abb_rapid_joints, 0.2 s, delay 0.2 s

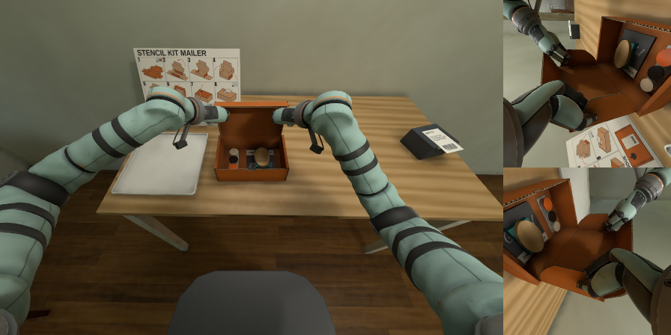R joints 46 25 -19 110 58 -88 -20, 587 -98 973, 70 -17 -69, 25 97 2, 0, tips 13 32 103, 17 41 104, 4 43 104. L joints 60 49 -42 107 65 -62 -14, 595 103 974, 71 11 -70, -17 99 -2, 0, tips 13 -31 103, 17 -40 103, 4 -42 103. Torso joints 223. Base. Head 0 46. Camera 149 1 1337, 58 0 -82, 0 -100 0
T_ROB_R: MoveAbsJ [46.2,25.3,-18.5,109.7,58.2,-88.3,-19.9], vmax, fine, tool0;
T_ROB_R: g_MoveTo 0.0;
T_ROB_R: Set_thumb [13.2,31.9,103.2];
T_ROB_R: Set_index [17.5,41.3,103.9];
T_ROB_R: Set_middle [3.9,43.1,103.7];
T_ROB_L: MoveAbsJ [59.5,49.2,-42.4,107.5,64.6,-62.4,-13.6], vmax, fine, tool0;
T_ROB_L: g_MoveTo 0.0;
T_ROB_L: Set_thumb [13.4,-30.9,103.2];
T_ROB_L: Set_index [16.9,-40.4,103.2];
T_ROB_L: Set_middle [3.8,-42.3,103.3];
Set_torso [223.4];
Set_base [0.0,0.0,0.0];
Set_head [-0.1,46.0];

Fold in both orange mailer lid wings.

T_ROB_R: MoveAbsJ [42.6,26.2,-18.6,113.1,55.5,-83.4,-24.4], vmax, fine, tool0;
T_ROB_R: Set_thumb [14.9,55.8,91.3];
T_ROB_R: Set_index [15.7,24.9,94.6];
T_ROB_R: Set_middle [4.2,40.3,101.8];
T_ROB_L: MoveAbsJ [55.7,48.9,-41.4,111.8,55.8,-61.7,-10.7], vmax, fine, tool0;
T_ROB_L: g_MoveTo 0.2;
T_ROB_L: Set_thumb [13.1,-52.9,93.1];
T_ROB_L: Set_index [16.0,-23.4,92.2];
T_ROB_L: Set_middle [3.8,-38.9,100.3];
